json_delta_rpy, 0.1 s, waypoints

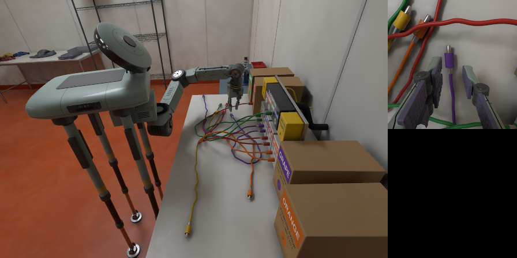R 684 141 77, 1 17 -98, 100 -4 0, 28. Base. Camera 302 -917 682, 9 82 -56, 98 -16 -8

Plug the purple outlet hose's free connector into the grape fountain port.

{"arm": {"position": {"x": -1.0, "y": 0.3, "z": -9.0}, "rotation": {"roll": 0.1, "pitch": 0.0, "yaw": -0.7}}, "base": {"forward": 0.7, "left": -0.2, "turn_left": 0.0}}
